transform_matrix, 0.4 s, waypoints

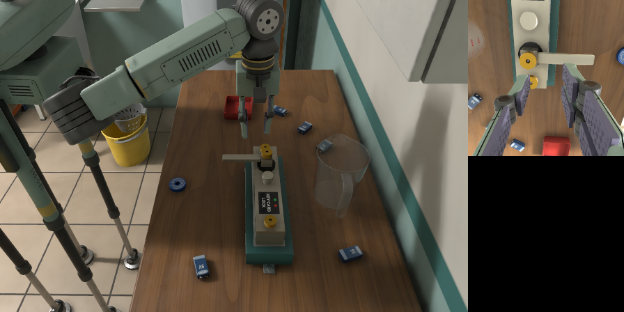R 706 -117 212, 0 0 -100, -99 -11 0, 36. Base. Camera 730 -742 702, -9 73 -68, 99 10 -2
matrix: 0.109 -0.994 0.003 0.706 -0.994 -0.109 0.002 -0.117 -0.002 -0.003 -1.000 0.212; gripper: 0.036
base: 0.000 0.000 0.000

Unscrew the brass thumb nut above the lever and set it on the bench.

matrix: -0.517 -0.856 0.000 0.726 -0.856 0.517 0.003 -0.133 -0.002 0.002 -1.000 0.203
